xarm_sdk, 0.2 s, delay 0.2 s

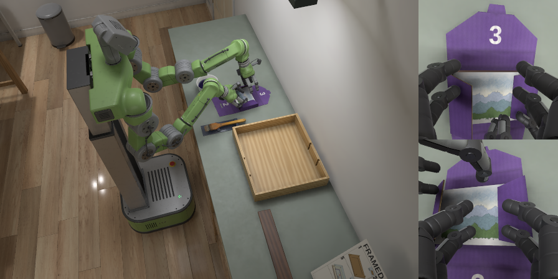R 599 35 49, 68 20 -70, 8 -98 -20, 34, tips 18 -25 147, 18 25 146, -18 25 147, -18 -25 147. L 669 88 63, 22 -17 -96, 7 -98 19, 65, tips 18 41 147, 18 -41 147, -18 -44 146, -18 41 147. Base. Camera 198 -1199 1429, 10 59 -80, 97 -25 -7
right.set_servo_cartesian([598.8, 35.4, 49.2, -163.9, -43.2, -6.2])
right.set_gripper_position(227)
right.move_thumb(18.4, -25.0, 146.6)
right.move_index(18.4, 24.6, 146.3)
right.move_middle(-18.4, 24.9, 146.6)
right.move_ring(-18.4, -24.8, 146.5)
left.set_servo_cartesian([669.3, 88.0, 63.2, 169.1, -11.5, 6.4])
left.set_gripper_position(439)
left.move_thumb(18.4, 40.6, 146.6)
left.move_index(18.4, -40.6, 146.6)
left.move_middle(-18.4, -44.3, 146.0)
left.move_ring(-18.4, 40.9, 146.6)
base.move(0.0, 0.0, 0.0)

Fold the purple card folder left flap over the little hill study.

right.set_servo_cartesian([599.1, 35.6, 42.6, -163.6, -42.8, -6.4])
right.set_gripper_position(225)
right.move_thumb(18.4, -24.6, 146.7)
right.move_index(18.4, 24.9, 146.4)
right.move_middle(-18.4, 31.4, 148.5)
right.move_ring(-18.4, -25.1, 146.6)
left.set_servo_cartesian([678.7, 66.9, 42.9, 177.0, -8.0, 4.6])
left.set_gripper_position(541)
left.move_thumb(18.4, 48.2, 146.6)
left.move_index(18.4, -48.1, 146.6)
left.move_middle(-18.4, -49.7, 146.1)
left.move_ring(-18.4, 47.7, 146.6)
base.move(0.0, -0.1, 0.0)
